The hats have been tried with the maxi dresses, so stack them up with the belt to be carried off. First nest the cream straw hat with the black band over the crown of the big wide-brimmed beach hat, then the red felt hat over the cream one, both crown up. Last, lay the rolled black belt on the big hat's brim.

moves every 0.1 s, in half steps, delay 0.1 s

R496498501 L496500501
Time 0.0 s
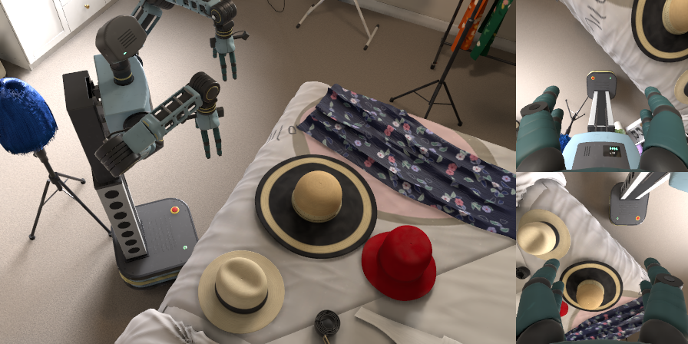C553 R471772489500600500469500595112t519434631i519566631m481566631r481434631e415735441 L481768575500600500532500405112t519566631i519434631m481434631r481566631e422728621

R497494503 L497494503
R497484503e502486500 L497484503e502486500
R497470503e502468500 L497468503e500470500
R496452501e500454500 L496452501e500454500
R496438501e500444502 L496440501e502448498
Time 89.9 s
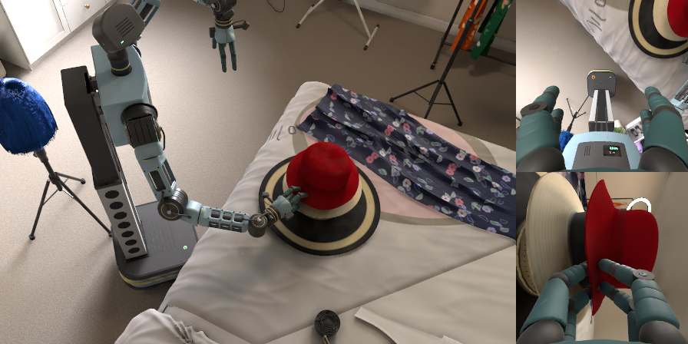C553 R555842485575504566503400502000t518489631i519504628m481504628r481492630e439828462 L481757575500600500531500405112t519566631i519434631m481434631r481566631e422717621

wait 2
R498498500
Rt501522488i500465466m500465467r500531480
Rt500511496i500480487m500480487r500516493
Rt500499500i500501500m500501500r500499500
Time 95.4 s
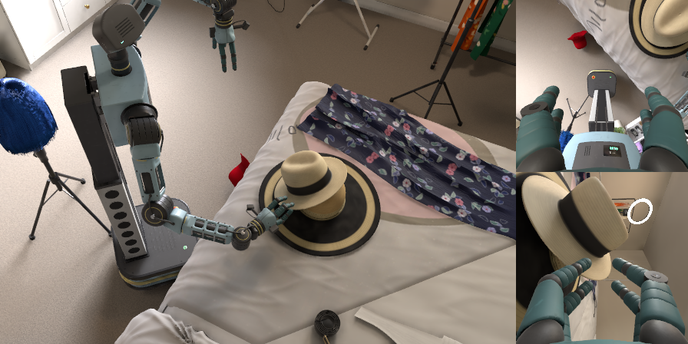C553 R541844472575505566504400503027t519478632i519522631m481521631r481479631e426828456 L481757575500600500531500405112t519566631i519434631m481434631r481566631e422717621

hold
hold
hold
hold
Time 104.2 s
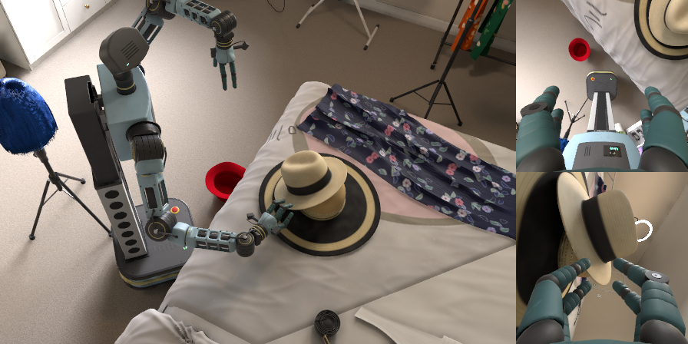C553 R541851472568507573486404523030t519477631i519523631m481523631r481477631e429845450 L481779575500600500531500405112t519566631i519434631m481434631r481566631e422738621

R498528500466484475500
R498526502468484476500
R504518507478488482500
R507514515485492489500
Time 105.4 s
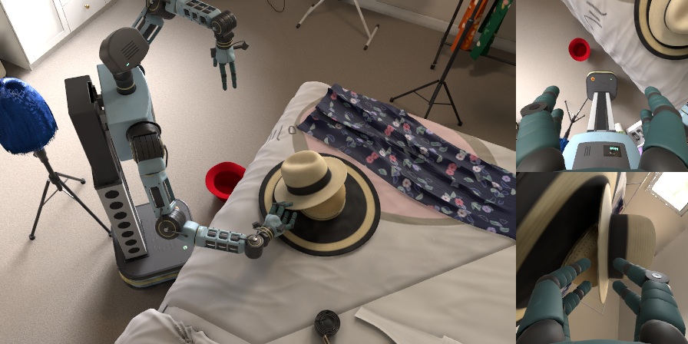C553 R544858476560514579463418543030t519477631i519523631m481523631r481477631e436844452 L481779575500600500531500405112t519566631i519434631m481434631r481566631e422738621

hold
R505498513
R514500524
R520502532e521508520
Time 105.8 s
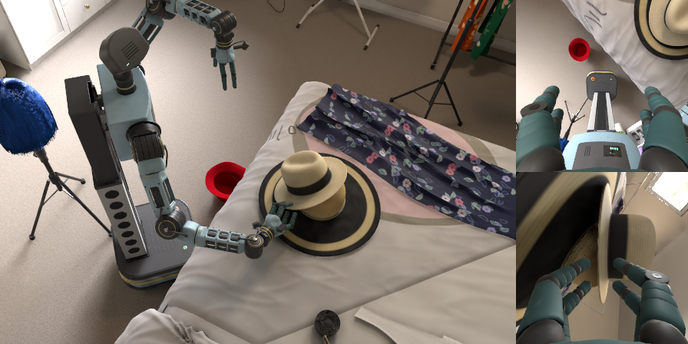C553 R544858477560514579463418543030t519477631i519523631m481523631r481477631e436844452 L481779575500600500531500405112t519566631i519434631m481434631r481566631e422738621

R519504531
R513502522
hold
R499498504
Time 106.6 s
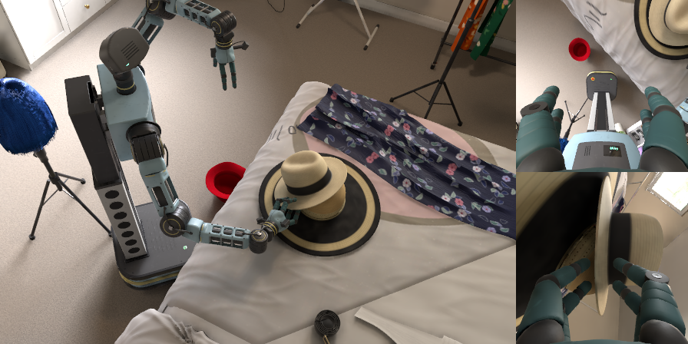C553 R548859482560514579463418543030t519477631i519523631m481523631r481477631e440845455 L481779575500600500531500405112t519566631i519434631m481434631r481566631e422738621

Rt500504500i500494500m500495500r500505500
hold
Rt500504500
Rt500504500i500494500m500495500r500505500
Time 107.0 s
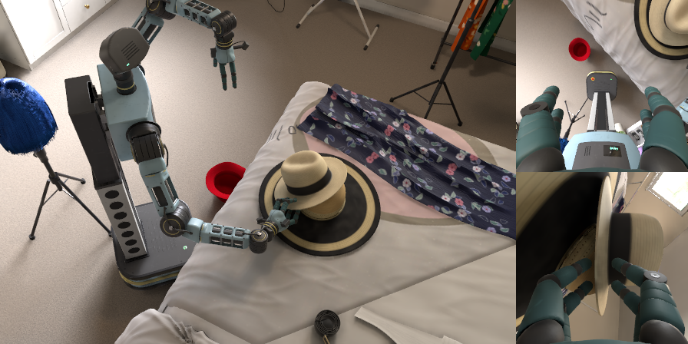C553 R548859482560514579463418543024t519480631i519520631m481521631r481479631e440845455 L481779575500600500531500405112t519566631i519434631m481434631r481566631e422738621

Rt500504500i500494500m500495500r500505500
Rt500504500m500495500
Rt500504500i500494500m500495500r500505500
Rt500504500i500494500m500495500r500505500
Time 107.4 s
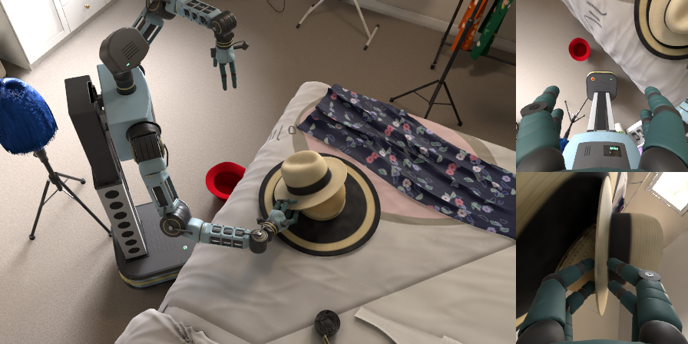C553 R548859482560514579463418543013t519484631i519514631m481515631r481485631e440845455 L481779575500600500531500405112t519566631i519434631m481434631r481566631e422738621

Rt500504500i500494500m500495500
Rt500504500i500494500m500495500r500505500
Rt500504500i500495500m500495500r500505500
Rt500505500i500499499m500495500
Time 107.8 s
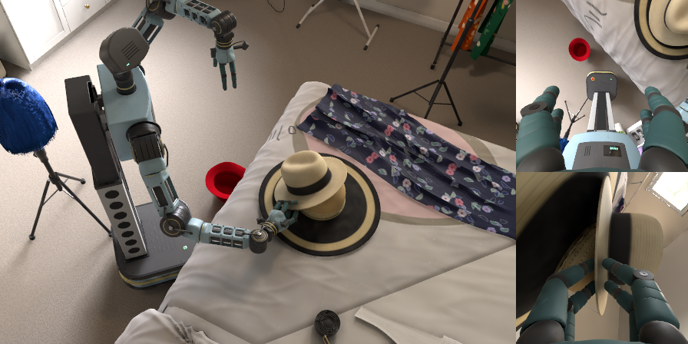C553 R548859482560514579463418543003t519489631i519508632m481510631r481489631e440845455 L481779575500600500531500405112t519566631i519434631m481434631r481566631e422738621

Rt500501499i500496498m500498499r500503499
Rt500512494i500478488m500482490r500519490
Rt500521487i500464475m500468477r500533477
Rt500527482i500459466m500462469r500539468
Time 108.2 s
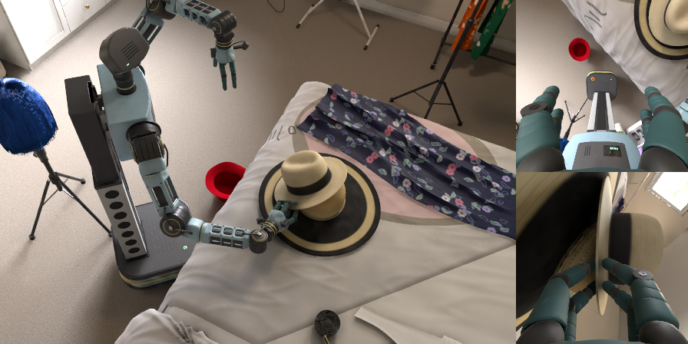C553 R548859482560514579463418543000t519491631i519507631m481507631r481491631e440845455 L481779575500600500531500405112t519566631i519434631m481434631r481566631e422738621

Rm500464471
Ri500461467m500465472r500538469
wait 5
R498500498
hold
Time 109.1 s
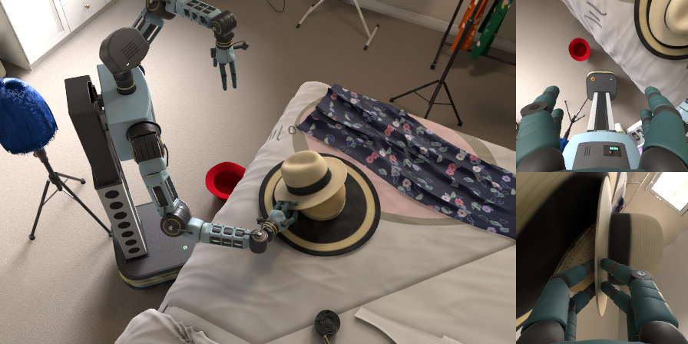C553 R548859482560514579463417543000t519492630i519505631m481505629r481492630e440845455 L481779575500600500531500405112t519566631i519434631m481434631r481566631e422738621

hold
hold
R503492495506502507500
R510488492512502516500
R515484486517502523500
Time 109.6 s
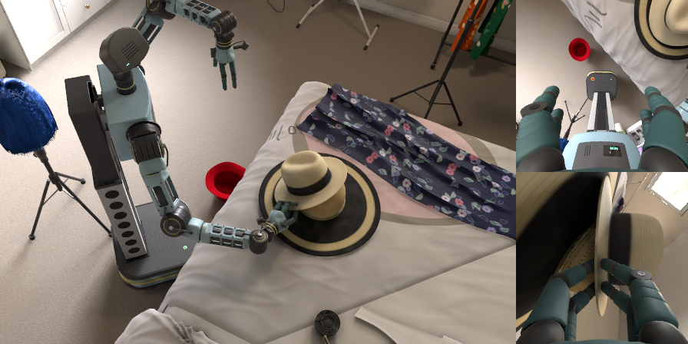C553 R548859482560514579464417542000t519492630i519505631m481505630r481492630e440845455 L481779575500600500531500405112t519566631i519434631m481434631r481566631e422738621

R519482483521502528500
R520484481522502532500
R522486481524502534500
R524488480524504534500
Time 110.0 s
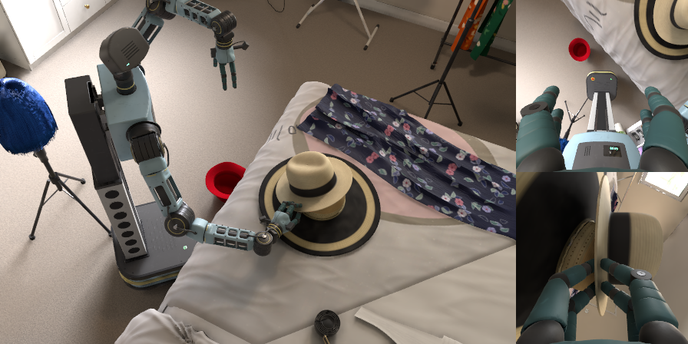C553 R551857479558513580477408532000t519492630i519505631m481505630r481492630e445842454 L481779575500600500531500405112t519566631i519434631m481434631r481566631e422738621

R523492483524504532500
R521498483521504528500
R515502486518502525500
R514506489515502521500
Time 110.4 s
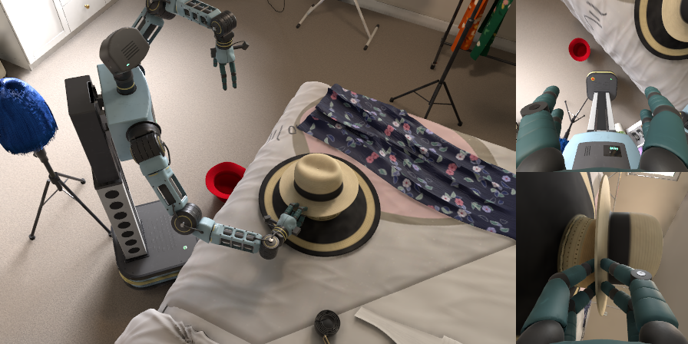C553 R556856476557513581495402519000t519492630i519505631m481505630r481492630e451838453 L481779575500600500531500405112t519566631i519434631m481434631r481566631e422738621

R510506490512502518500
R506506492
R502504498504502507500
hold
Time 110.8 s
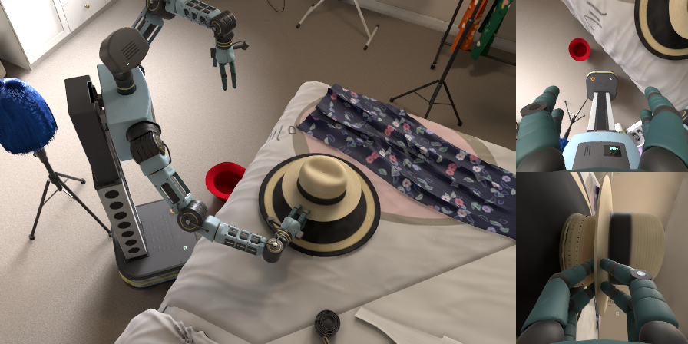C553 R558857474556512582506401511000t519492630i519505631m481505630r481492630e456835455 L481779575500600500531500405112t519566631i519434631m481434631r481566631e422738621

hold
hold
R500498500
R502498498500500502500
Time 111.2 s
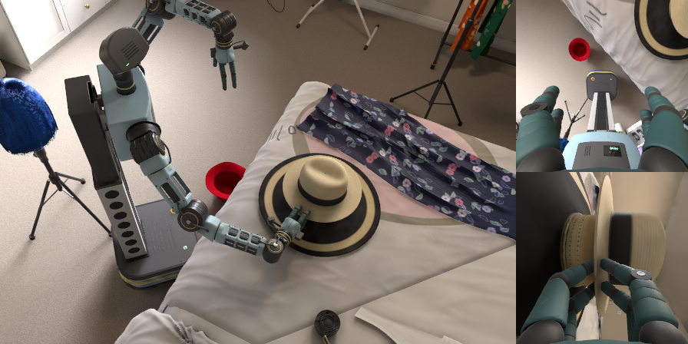C553 R558857474556512582507401510000t519492630i519505631m481505630r481493630e456835455 L481779575500600500531500405112t519566631i519434631m481434631r481566631e422738621

hold
Ri500462468m500466473r500538468
hold
R498498500
hold
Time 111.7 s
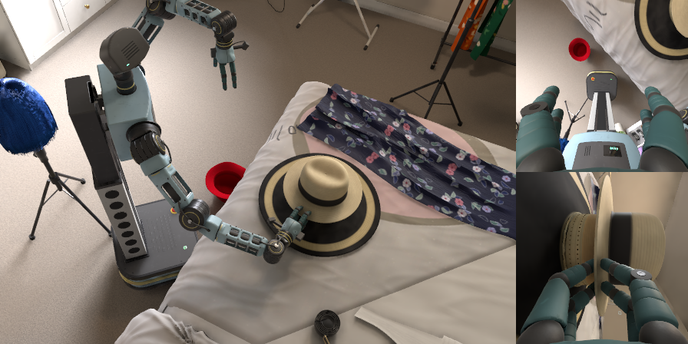C553 R559857473556512582508401509000t519492630i519505631m481505630r481492630e457834455 L481779575500600500531500405112t519566631i519434631m481434631r481566631e422738621

hold
Rt500520488i500469478m500473481r500531478
Rt500507497i500488494m500490495r500512494
Rt500499500i500501500m500501500r500499500
Rt500497500i500503500m500503500r500497500
Rt500496500i500505500m500505500r500495500
Rt500490500i500514499m500512500r500490499
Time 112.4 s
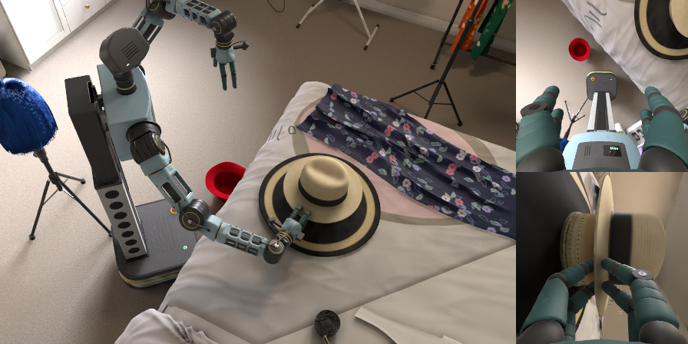C553 R559857473556512582508401509002t519489630i519507631m481507630r481489631e458834455 L481779575500600500531500405112t519566631i519434631m481434631r481566631e422738621

Rt500490501i500514500m500512501r500491500
Rt500495500i500509500m500509501r500494500
Rm500504501
Rt500501500
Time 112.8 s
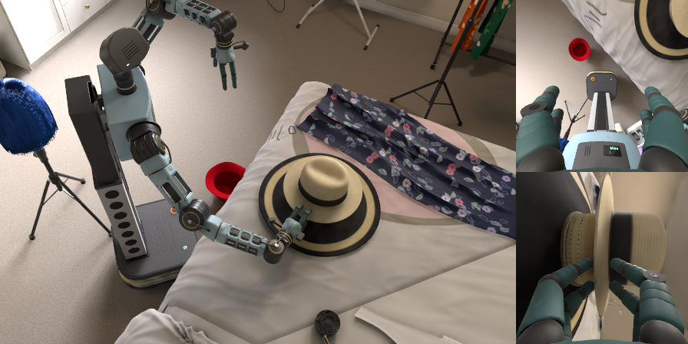C553 R559857473556512582508401509023t519480631i519519631m481519631r481481631e457834455 L481779575500600500531500405112t519566631i519434631m481434631r481566631e422738621

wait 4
R497496503
hold
hold
hold
R482496484498500500500t500498500i500502500m500502500r500498500
R469494464
R457492446496500501500
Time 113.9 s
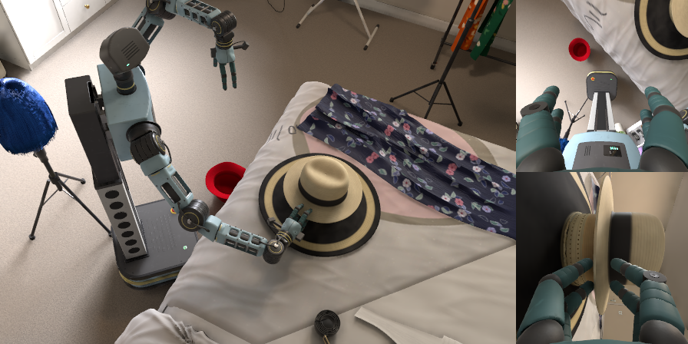C553 R558857472556513582508401510024t519480631i519520631m481520631r481480631e457834455 L481779575500600500531500405112t519566631i519434631m481434631r481566631e422738621

R451488445
R440480469496496501500
R425468496496494501500e423518466
R409454531494490501500e400522465
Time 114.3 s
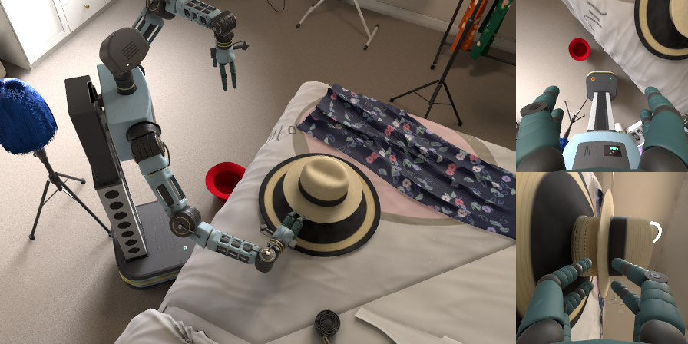C553 R550855464556515582509401512026t519479631i519521631m481521631r481479631e450834449 L481779574500600500531500405112t519566631i519434631m481434631r481566631e422738621

R397444552494488501500e391518469
R392442567495488503500e394510475
R392446578495488503500e402506483
R402460592495486503500e416504492 L498500500
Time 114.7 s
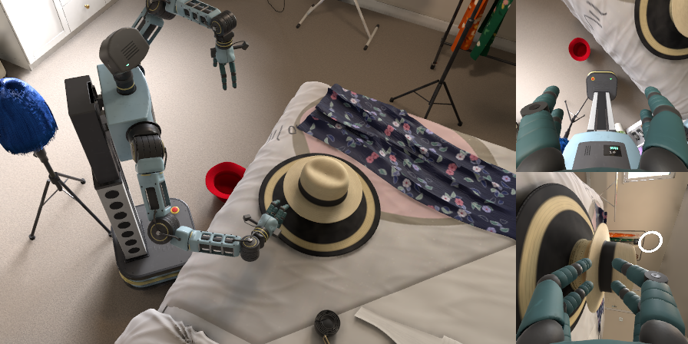C553 R533846472551519584510402517026t519479631i519521631m481521631r481479631e432837443 L481779575500600500531500405112t519566631i519434631m481434631r481566631e422739621

R413474606495484503500e434504498
R428490619495484503500e453506502
R438502627495486503500e468506505
R446510631495486503500e480506504
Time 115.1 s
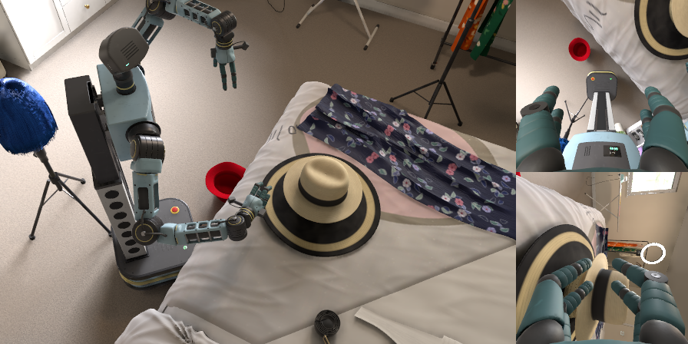C553 R519843490544524586511403522026t519479631i519521631m481521631r481479631e419838441 L481779575500600500531500405112t519566631i519434631m481434631r481566631e422739621

R447512631493486504500e493502504
R450514632492486502500e502500502
R450514632492486502500
R450516632494486501500
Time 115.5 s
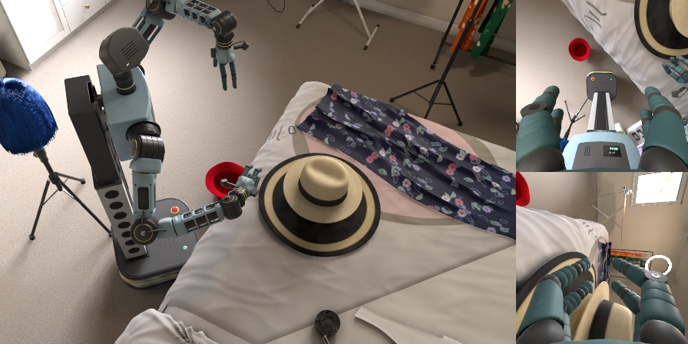C553 R510845512537529588511404527026t519479631i519521631m481521631r481479631e416838442 L481779575500600500531500405112t519566631i519434631m481434631r481566631e422738621

R452516632495488503500
R452520632495488503500
R454524631493488504500e554514514
R456530631494488501500
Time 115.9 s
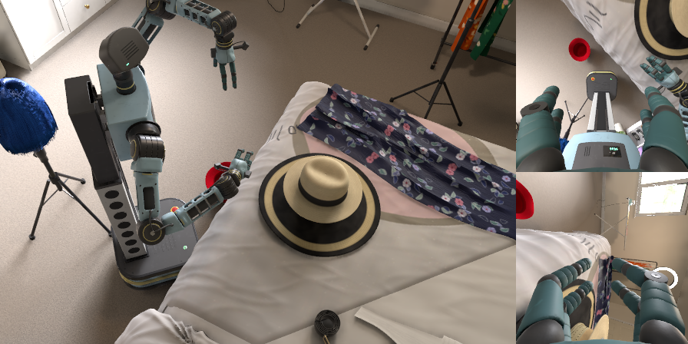C553 R502849534530532590511405531026t519479631i519521631m481521631r481479631e421838441 L481779575500600500531500405112t519566631i519434631m481434631r481566631e422738621

R458536631496488501500
R460540630496490501500
R461546628496490501500
R463550627496490499500
